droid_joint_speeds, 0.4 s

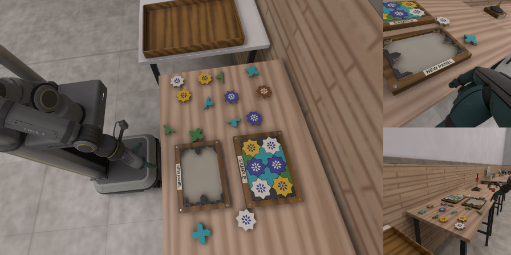R joints 107 23 71 132 -51 13 78, 398 -203 933, 28 40 -87, 46 -86 -25, 61, tips 13 -11 103, 13 89 104, 5 37 63. Torso joints 561. Base. Camera 593 -406 1586, -4 41 -91, 99 -9 -8

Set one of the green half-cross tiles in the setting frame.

[0.28, 0.54, 0.10, 0.19, -0.30, -0.58, -0.52, 0.25, 0.000, 0.000, 0.000, 0.000, 0.000, 0.000, 0.000, 0.000, 0.000, 0.000, 0.000, 0.000, 0.000]
